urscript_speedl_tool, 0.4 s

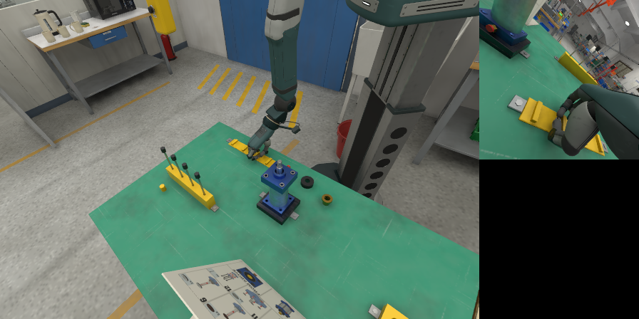R 2 645 615, -9 100 0, -86 -7 -50, 1, tips 18 34 106, 18 57 108, 6 44 65. Base. Camera 645, -8 72 69, 99 11 0

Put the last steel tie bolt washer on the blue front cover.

speedl(in_tool([-0.001, 0.001, -0.016, 0.00, 0.00, 0.00]), a=5)
rq_move(255)
set_thumb([0.000, 0.000, 0.000])
set_index([0.000, 0.000, 0.000])
set_middle([0.000, 0.000, 0.000])
set_base([0.000, 0.000, 0.000])
